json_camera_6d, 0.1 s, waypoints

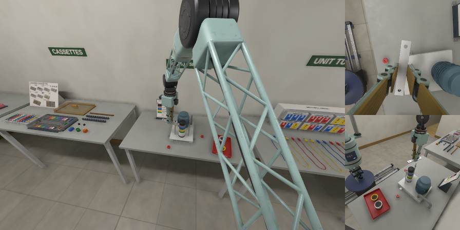R -19 44 963, -1 81 59, 43 -53 73, 25. Camera 834, 0 -81 -58
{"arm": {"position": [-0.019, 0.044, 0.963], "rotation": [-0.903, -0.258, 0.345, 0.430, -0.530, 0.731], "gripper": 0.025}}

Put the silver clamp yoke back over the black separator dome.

{"arm": {"position": [0.050, 0.008, 0.957], "rotation": [-0.969, -0.141, 0.201, 0.246, -0.564, 0.788], "gripper": 0.016}}
